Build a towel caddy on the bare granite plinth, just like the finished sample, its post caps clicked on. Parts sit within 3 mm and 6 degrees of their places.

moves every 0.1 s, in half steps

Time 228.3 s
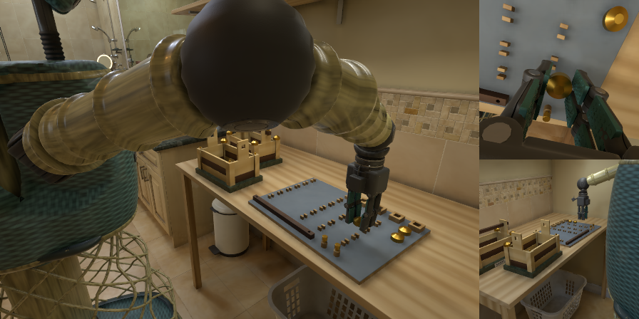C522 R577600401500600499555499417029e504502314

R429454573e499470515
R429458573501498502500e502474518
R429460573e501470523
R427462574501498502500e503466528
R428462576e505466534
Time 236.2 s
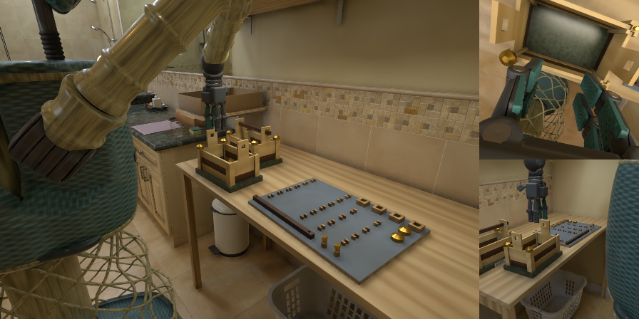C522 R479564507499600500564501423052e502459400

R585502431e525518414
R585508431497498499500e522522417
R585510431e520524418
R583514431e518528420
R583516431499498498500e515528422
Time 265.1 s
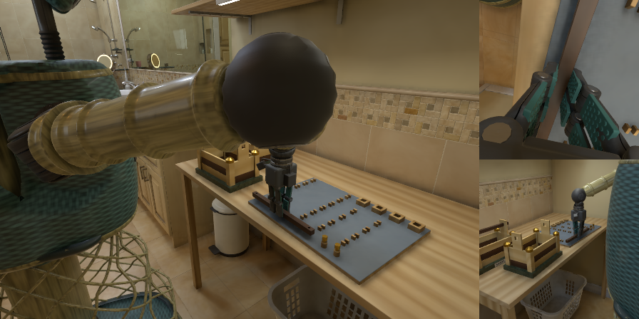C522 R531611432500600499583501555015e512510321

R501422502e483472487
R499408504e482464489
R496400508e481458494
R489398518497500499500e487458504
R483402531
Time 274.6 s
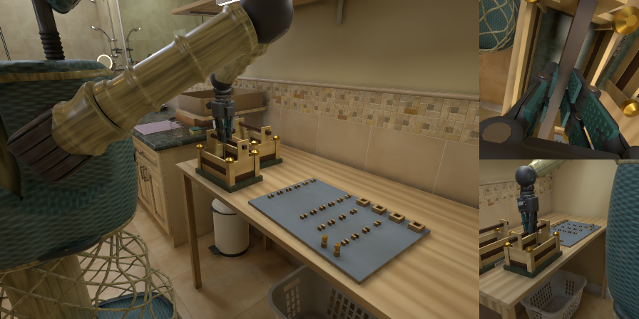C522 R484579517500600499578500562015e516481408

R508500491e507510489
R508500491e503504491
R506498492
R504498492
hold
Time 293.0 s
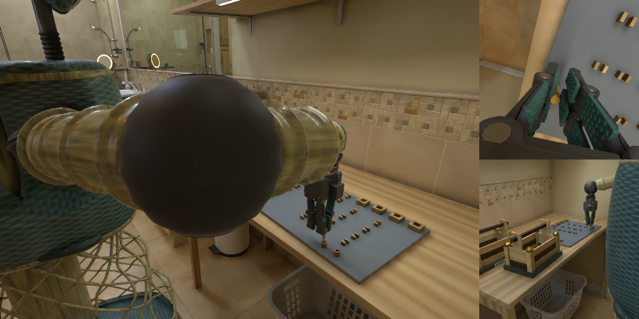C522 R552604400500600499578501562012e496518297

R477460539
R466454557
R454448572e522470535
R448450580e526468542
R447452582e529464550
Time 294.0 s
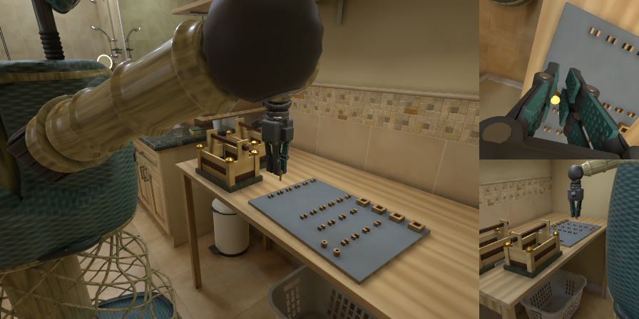C522 R527579440500600499578501562012e508498322

R446458587e522460573
R446460585e520460575
R446462585e517458579
R446462587e514460584
R447462589e511462587
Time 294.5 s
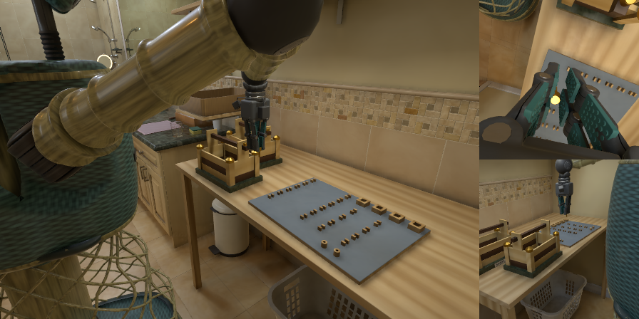C522 R514570461500600499578500562012e514486344

R446464587e507462588
R446466587e504464589
R445468589e502466590
R445470589e499468593
R445470589e494470592
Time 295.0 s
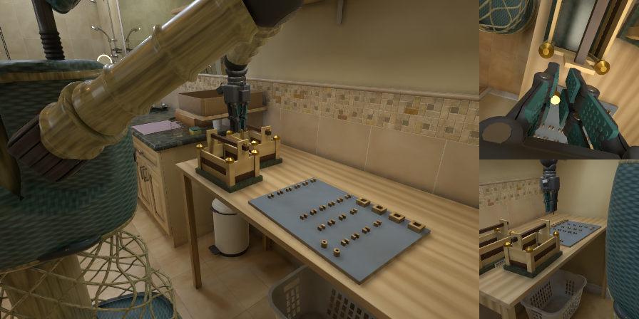C522 R497560488500600499578501562012e514476370

R444472587e490474594
R445474589502500499500e488476594
R444478592e485478595
R443482590e481482597
R441484591e479486597
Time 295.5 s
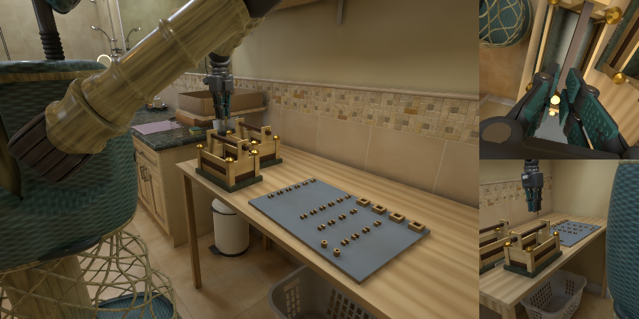C522 R482554513501600499578500562012e511470396

R444488592e475488598
R444498592e473494599
R444508592e473502599
R447524584e476510594
R454542574e480518586
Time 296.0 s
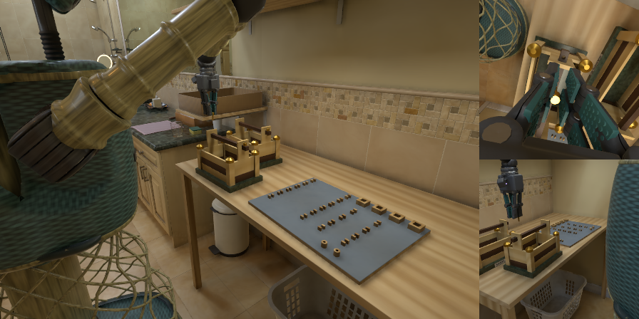C522 R467556537500600499578500562012e504469423

R469554552e489522564
R484556528e498524540
R494546508e504520520
R500534500e505514509
R502516499
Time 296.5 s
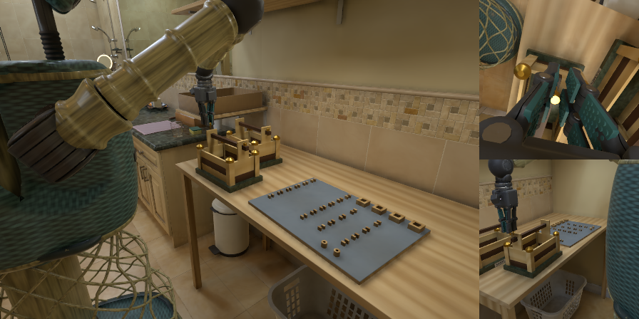C522 R464568542500600500578500562012e503474434

hold
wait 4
R499500498
hold
hold
hold
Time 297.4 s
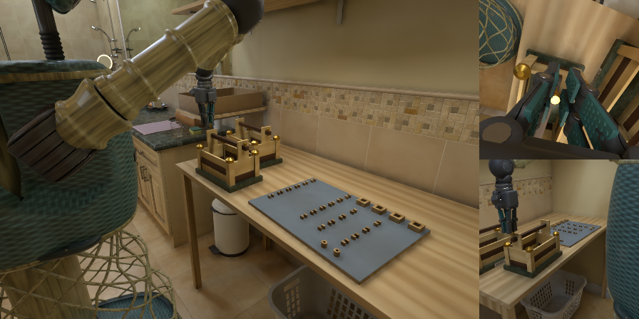C522 R464568542500600500578500562012e503474434

R500502500
R500508500
R500512500
R500512500
R499510498
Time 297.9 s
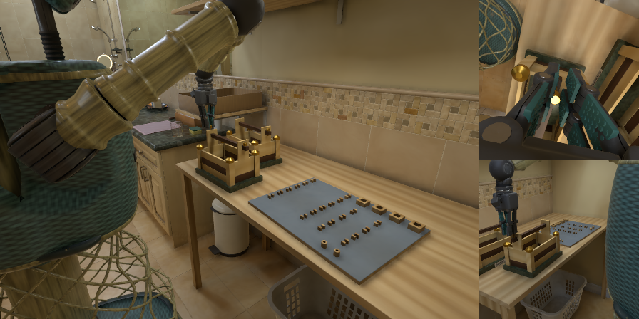C522 R464571542500600500578500562012e503475435

R499510498
R500512500
R498512501
R498512501
R500510500
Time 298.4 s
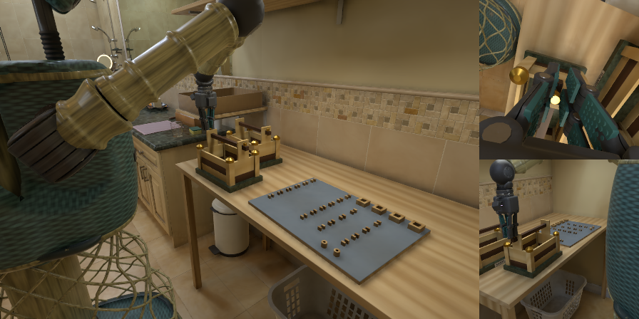C522 R463574542500600500578500562012e503476435

R500510500e505508503
R497510499e505510503
R497510499
R500506500
R500502500
hold
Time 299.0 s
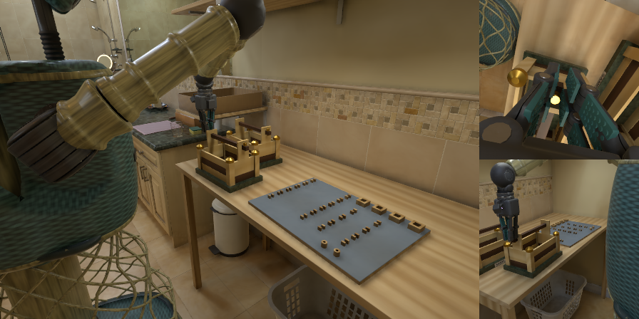C522 R463576542501600500578500562012e504477436

hold
R500502500500500500540
R500502500500500500540
R500502500500500500540
R500498500500500500533
hold
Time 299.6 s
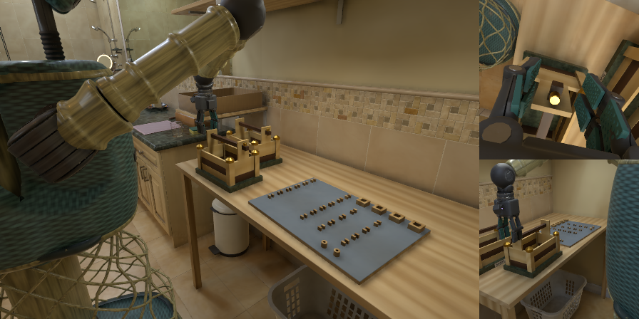C522 R463576542501600500578500563057e504477436

hold
R500494500
R498482501
R498462501
R500442500e493478485
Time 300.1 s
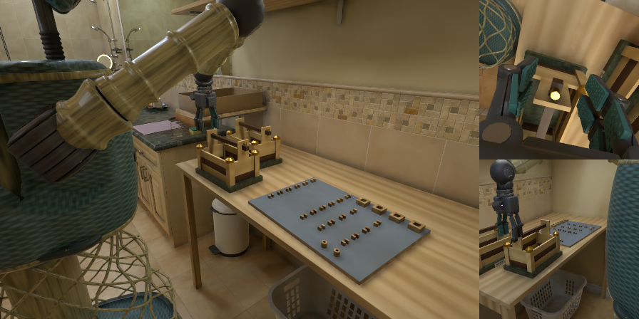C522 R463572542501600500578500562064e503475435

R497430497e493476479
R490426489e490470476
R479432475e488466470
R464446459e490464463
R456462449e490466461
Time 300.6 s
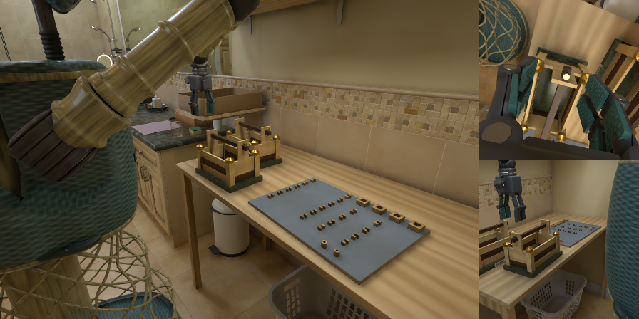C522 R460555538501600500578500562064e500467427

R459472450e493472465
R466480459e493480473
R476486470e496486480
R484492482e498492488
R493496492
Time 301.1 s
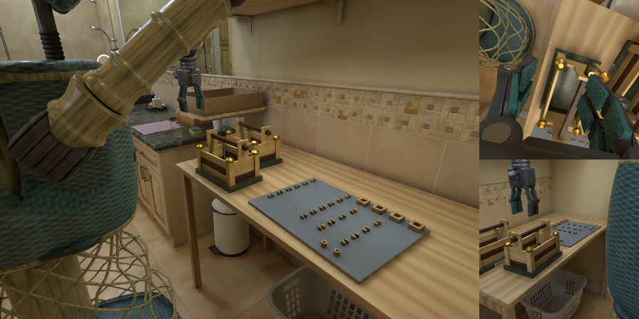C522 R451549527501600500578499562064e499461420

hold
hold
hold
hold
hold
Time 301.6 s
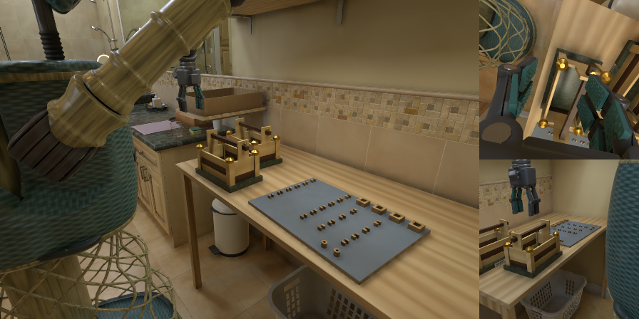C522 R451549527501600500578500563064e499461420

hold
hold
hold
hold
hold
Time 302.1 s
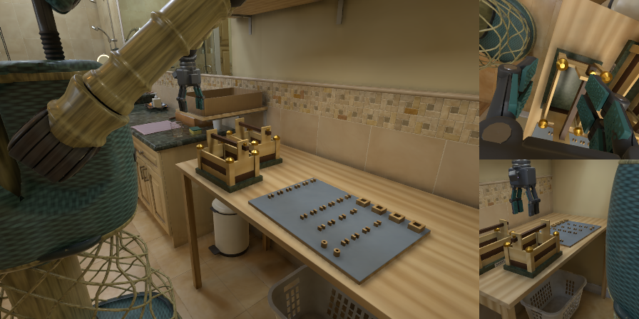C522 R451549527501600500578500563064e499461420

done
